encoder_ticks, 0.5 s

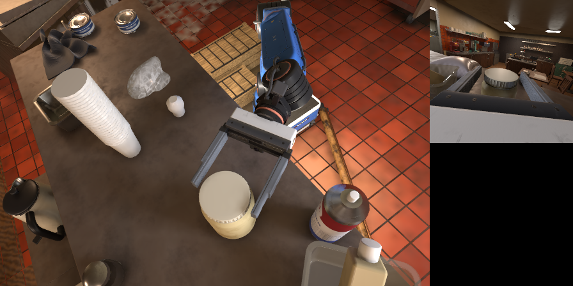R joints 36 14 60 -62 32 58, 903 -694 1326, 44 -90 1, -90 -44 1, 111. Camera 1064 -731 1791, -48 15 -86, 54 82 -16
2462,2205,2727,1340,2407,2703,111

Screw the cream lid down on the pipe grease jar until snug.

2536,2176,2763,1824,2232,2257,111
